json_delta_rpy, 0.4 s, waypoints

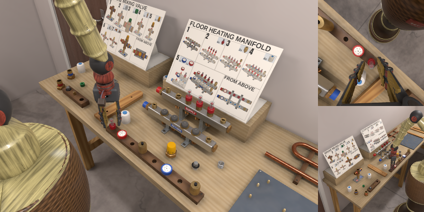R 387 -101 65, 0 0 -100, -39 92 0, 42. Base. Camera -201 -558 760, 70 29 -65, 38 -92 0

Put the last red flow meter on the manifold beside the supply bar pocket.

{"arm": {"position": {"x": -0.4, "y": 0.0, "z": -20.6}, "rotation": {"roll": -0.2, "pitch": -0.7, "yaw": -0.2}, "grip": 0.02}, "base": {"forward": -0.6, "left": 0.1, "turn_left": 0.0}}
